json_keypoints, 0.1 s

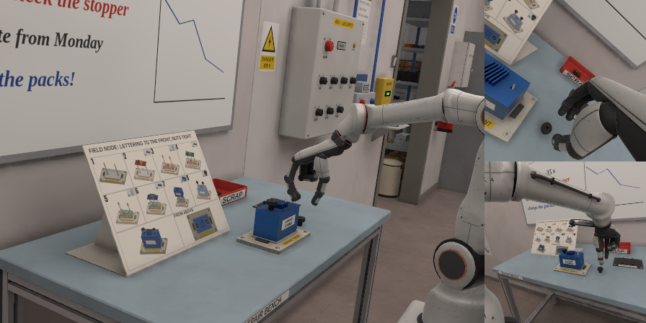R 545 -127 88, 0 -1 -100, 100 -1 0, 41, tips 22 35 177, 34 97 178, 9 98 177, -14 57 94, -31 56 85. Base. Camera -67 1358 513, 48 -85 -21, -85 -51 10
{"arm": {"points": [545.0, -126.1, 208.5, 514.5, -126.7, 88.5, 575.5, -127.1, 88.5], "thumb": [21.7, 35.1, 176.9], "index": [33.8, 97.0, 178.0], "middle": [9.0, 97.7, 177.5], "ring": [-14.0, 57.2, 93.8], "little": [-30.6, 55.5, 85.0]}, "base": [0.0, 0.0, 0.000]}

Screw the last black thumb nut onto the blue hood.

{"arm": {"points": [545.4, -129.1, 204.0, 514.7, -129.6, 84.0, 576.0, -130.0, 83.9], "thumb": [21.7, 34.5, 176.6], "index": [33.6, 97.4, 178.5], "ring": [-14.0, 57.3, 93.8], "little": [-30.4, 55.5, 85.1]}, "base": [0.2, 0.0, 0.000]}
